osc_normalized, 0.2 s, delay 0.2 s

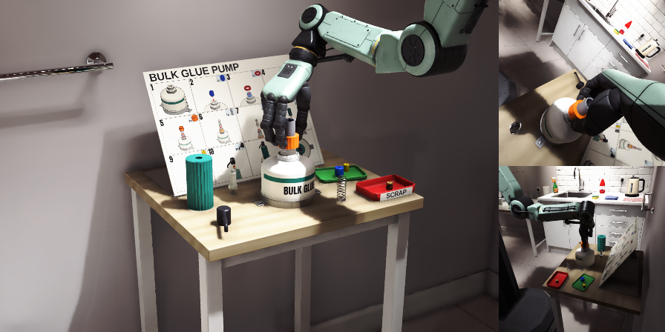R 550 112 147, 0 0 -100, -24 97 0, 42, tips 19 25 149, 31 87 150, 8 86 150, -14 51 67. Camera -647 963 607, 80 -50 -34, -53 -85 -1

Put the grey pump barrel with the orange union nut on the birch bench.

[0.001, 0.001, 0.109, 0.000, 0.000, -0.099, 0.08, 0.000, 0.000, 0.000, 0.000, 0.000, 0.000, 0.000, 0.000, 0.000, 0.000, -0.005, 0.025]
